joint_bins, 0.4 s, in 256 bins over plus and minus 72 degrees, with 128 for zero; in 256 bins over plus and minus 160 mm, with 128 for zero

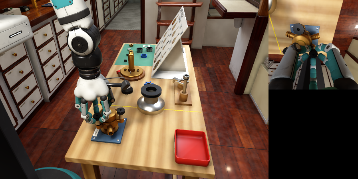R joints -8 36 128 0 16 143, 445 57 103, 0 0 -100, -71 -70 0, 30, tips 0 -23 146, 22 -7 146, 14 19 147, -14 19 147, -21 -7 147. Torso joints 864. Base. Camera 685 -391 529, -20 80 -56, 97 23 -2

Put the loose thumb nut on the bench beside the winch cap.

128 128 128 127 128 78 15 128 131 128 126 129 128 126 126 128 129 126 128 131 129 128 128 128 128 128
